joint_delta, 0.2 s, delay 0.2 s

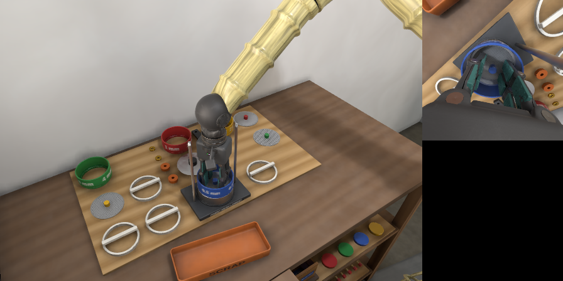R joints 124 18 41 105 119 51 -32, 713 -38 80, 0 0 -100, 100 7 0, 36. Torso joints 597. Base. Camera 424 496 748, 37 -66 -65, -88 -47 -3

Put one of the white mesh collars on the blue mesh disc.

R526514519501521535487500 B500500500
